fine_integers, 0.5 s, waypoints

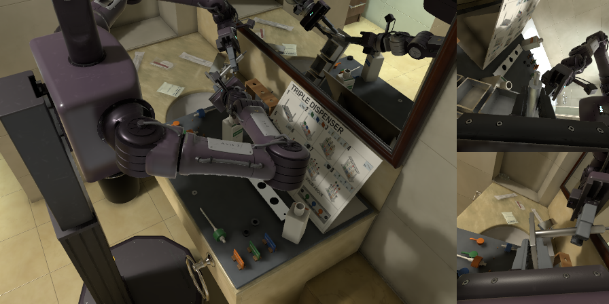R 463 144 267, 18 91 -36, 85 4 52, 12. L 541 169 305, -29 -85 -43, -49 -25 83, 16. Base. Camera -50 -778 1080, 35 58 -73, 86 -51 1
46348,14398,26730,-12668,-19041,-14473,1180,54112,16948,30470,18882,-7095,413,1584,0,0,0

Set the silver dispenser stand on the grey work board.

46171,14359,26775,-12646,-19054,-14486,17,54014,16912,30488,18890,-7002,381,2818,-9,4,1
